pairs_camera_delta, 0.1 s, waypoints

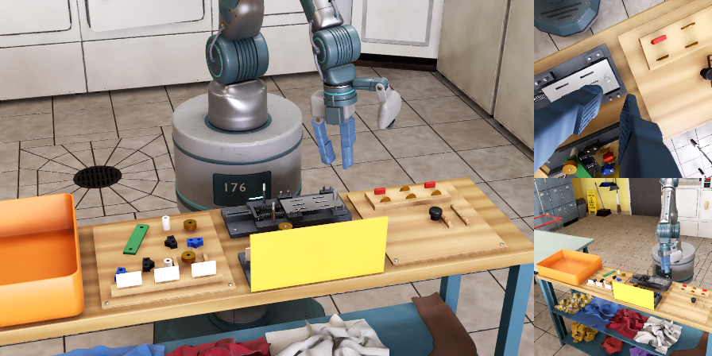R 163 -36 1699, 11 90 42, 89 10 -44, 25. Base. Camera 1725, 0 -87 -48

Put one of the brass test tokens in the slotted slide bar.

position x=+30 y=-2 z=+8 rotation rx=+0.0 ry=-11.1 rz=-7.8 | base forward=+0 left=+1 turn_left=+0.0
